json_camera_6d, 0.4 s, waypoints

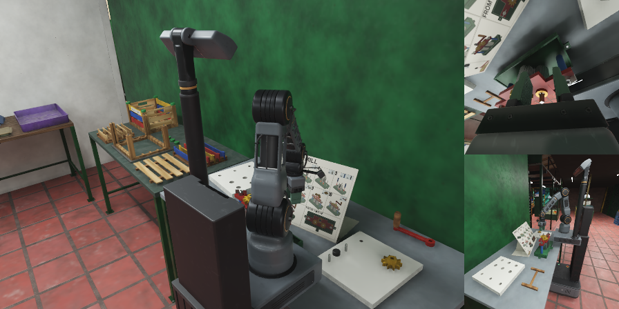R 230 162 1367, 5 92 40, 19 38 -90, 38. Base. Camera 918, -7 -91 -40
{"arm": {"position": [0.230, 0.162, 1.367], "rotation": [0.980, -0.124, 0.155, 0.192, 0.382, -0.904], "gripper": 0.038}, "base": [0.000, 0.000, 0.000]}

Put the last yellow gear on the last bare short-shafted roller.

{"arm": {"position": [0.338, 0.214, 1.325], "rotation": [0.946, -0.179, 0.272, 0.320, 0.358, -0.877], "gripper": 0.039}, "base": [0.000, 0.000, 0.000]}
